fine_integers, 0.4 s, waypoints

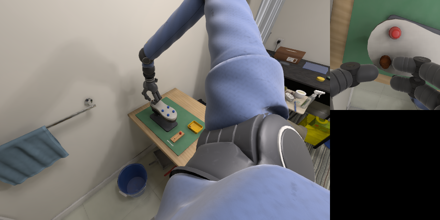R 690 -604 174, 0 0 -100, -99 -12 0, 17, tips 0 -21 159, 15 19 160, -15 18 160. Base. Head -50 44. Camera 109 -72 848, 46 -55 -70, -76 -65 0
69024,-60365,17445,23480,-20855,24,1688,0,-2052,15887,1517,1929,16039,-1517,1843,16005,0,0,0,-8682,7671

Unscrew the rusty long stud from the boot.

69634,-60559,17468,13336,-28439,-10,1628,0,-2082,15887,1517,1948,16045,-1517,1825,15986,-2,-1,3,-8680,7671
